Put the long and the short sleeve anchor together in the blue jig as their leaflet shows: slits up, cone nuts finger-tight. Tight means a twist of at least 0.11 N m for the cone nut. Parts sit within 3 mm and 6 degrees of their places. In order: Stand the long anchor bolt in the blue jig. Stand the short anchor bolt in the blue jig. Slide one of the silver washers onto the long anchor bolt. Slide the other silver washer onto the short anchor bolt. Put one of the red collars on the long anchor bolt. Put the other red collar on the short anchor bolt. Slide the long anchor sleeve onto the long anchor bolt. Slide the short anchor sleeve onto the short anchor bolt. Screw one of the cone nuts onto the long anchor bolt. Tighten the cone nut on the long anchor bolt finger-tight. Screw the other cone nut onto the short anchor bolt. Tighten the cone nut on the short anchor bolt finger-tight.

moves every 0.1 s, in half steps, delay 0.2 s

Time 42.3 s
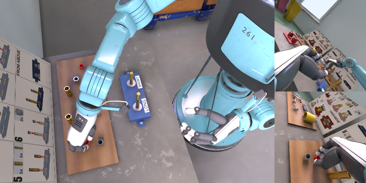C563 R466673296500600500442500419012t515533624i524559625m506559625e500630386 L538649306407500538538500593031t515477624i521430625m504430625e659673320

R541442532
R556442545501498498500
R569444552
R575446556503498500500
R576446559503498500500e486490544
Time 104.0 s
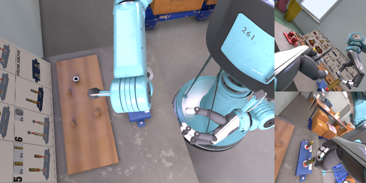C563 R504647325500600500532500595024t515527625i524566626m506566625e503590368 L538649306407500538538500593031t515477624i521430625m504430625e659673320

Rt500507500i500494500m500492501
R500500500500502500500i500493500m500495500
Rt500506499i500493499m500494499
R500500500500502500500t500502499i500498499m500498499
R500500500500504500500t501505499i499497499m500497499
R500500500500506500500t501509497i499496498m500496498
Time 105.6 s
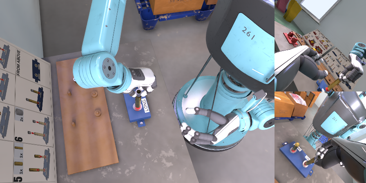C563 R503647325499600500598501518009t515535624i524559625m506559625e492590387 L538649306407500538538500593031t515477624i521430625m504430625e659672320

R500500503498612499500
R500500503498608499500e493468596
R502500501498600499500
R502500501497594500500e510446554 Le499502502
R502500501497582500500
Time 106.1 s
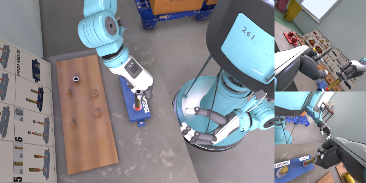C563 R503647325499600501562501421009t515535624i524558625m507559625e489583411 L538649306407500538538500593031t515477624i521430625m504430625e659672320

R503498502498564499500e523430506
R503498500498554499500
R503500500498550499500e530432479
R503500502501550498500t502506498i499497499m499496498e519458487
R503500502501554498500e502496497
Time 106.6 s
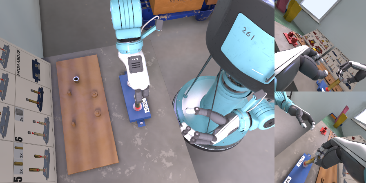C563 R504647326499600500511500401009t515535624i524558625m507559625e495565413 L538649306407500538538500593031t515477624i521430625m504430625e659673320

R501500498500560500500e486528502
R500500497499564502500t502508498m500496499e478544499
R498500499497574500500t502509498i499496499
R501500498498592499500t502510497m500495499
R502500497500606500500i499495499m500495498
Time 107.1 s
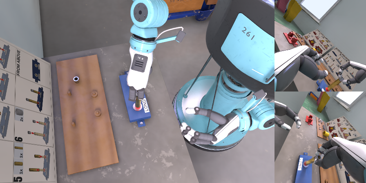C563 R504648326499600500459500409009t515535624i524559625m506559625e493570411 L538649306407500538538500593031t515477624i521430625m504430625e659673320

R501500496500612500500e524486397
R501500498500612500500
R501500498500612500500e538496399
R501500498500612500500
R501500498501612498500e537510421
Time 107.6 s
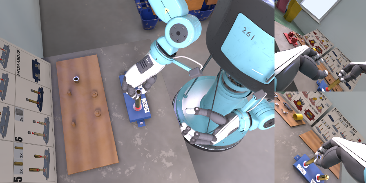C563 R504647325500600499402499482009t515535624i524559626m506559625e499569386 L538649306407500538538500593031t515477624i521430625m504430625e659673320

R501500498501610498500
R500500497501610498500e527524441
R501500498500602500500
R500500500500584500500
R500500500500556500500e508514481
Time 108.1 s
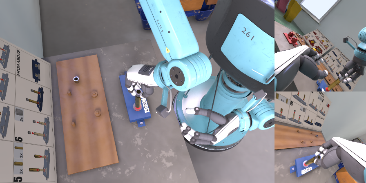C563 R504647325500600500433500574009t515535624i524559626m506559625e506574370 L538649306407500538538500593031t515477624i521430625m504430625e659673320

R498500499500526500500
Rt501508498i499496498m500496498
Rt501506498
hold
Rt501507498 Le501496488
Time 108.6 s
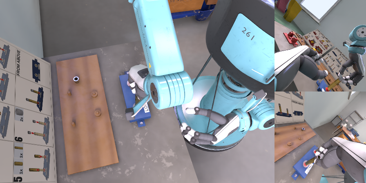C563 R504648325499600500462500593009t515534624i524559625m506559625e507576367 L538649306407500538538500593031t515477624i521430625m504430625e659673320

Rt501508498i499497499 Le505494469
Le504492453
Le504492446
Le502488442
Rt501507498m500497499 Le500484441
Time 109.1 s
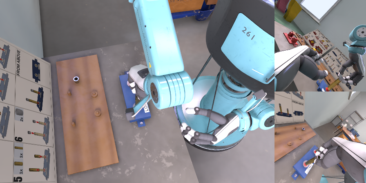C563 R504648325499600500462500592009t515534624i524559625m506559625e507576367 L538649306407500538538500593031t515477624i521430625m504430625e660671312

Rt500503499i500499499m500498499 L496500502e496488458
R500500500500498500500t500499500i500501500m500501500 L494502505e493498485
R500500500500492500500 L491504506e490504503
R500500500500482500500t500498500i500502500m500502500 L489506509e489506509
R500500500500460500500t500498500i500502500m500502500 L486508512e486506512
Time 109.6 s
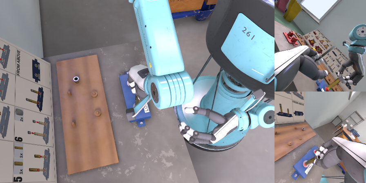C563 R504648325499600500458500591012t515533624i524560625m506560625e507576368 L536650307407500537537500593031t515477624i521430625m504430625e659670304

R502500501500434500500t500496500i500504500m500504500 L483508513e485506514
R500500503500412500500t500496500i500505500m500506500 L481508516e481506516
R500500503500398500500m500504500 L478510517e479508519
R500500503501392498500t500498500 L477512518e477508523
R500500503501390498500 L473514520e475508524
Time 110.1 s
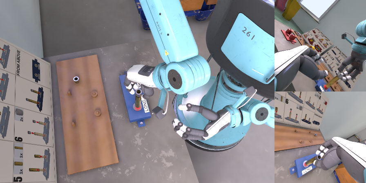C563 R504648325500600500413500549022t515529624i524565625m506566625e505570375 L532652310407500538538500593031t515477624i521430625m504430625e654672308

R499500502500390500500 L472512522e474508526
R499500502498390499500i499500500 L472512522e473506517
R499500502498390499500e467502602 L472512519e472504512
R499498502498390499500 L470510518e471502516
R500498500500394500500e468538603 L472508519e472502519
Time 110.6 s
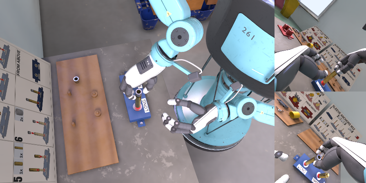C563 R504648325500600500413500451023t515528624i524566625m506566625e496567397 L525655316407500538538500593031t515477624i521430625m504430625e647673313

R497500500500402500500 L473506517e473502517
R494502501498412499500 L474506513e475502514
R497500500498424499500 L479502509e477500511
R497500500498434499500 L483500507e483500507
R497500498500436500500e490532515 L485500507e485500507
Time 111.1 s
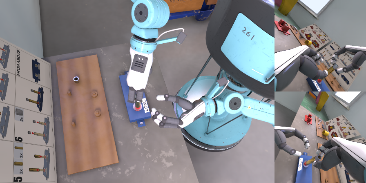C563 R504648326500600500481500402023t515528624i523566625m506566625e492573415 L517656320407500538538500593031t515477624i521430625m504430625e641674318

R495500497500434500500e481566513 L485502507e485500507
R496500499500430500500e479582505 L485502507e485500507
R497500500500428500500e484582491 L485500507e485498507
R500500500500416500500e488582469 L484500506e484498506
R500502500500400500500 L484500506e484498506
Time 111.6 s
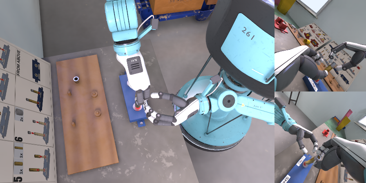C563 R504647325500600500541500409023t515528624i523566625m506566625e488588416 L513657321407500538538500593031t515477624i521430625m504430625e637674320

R500502497500390500500 L485500504e485500507
R501500496499388502500 L487498505e488498506
R501500498499388502500 L489500505e489498505
R501500498500388503500 L489502505e489498505
R501502498500388503500 L489500505e489500505
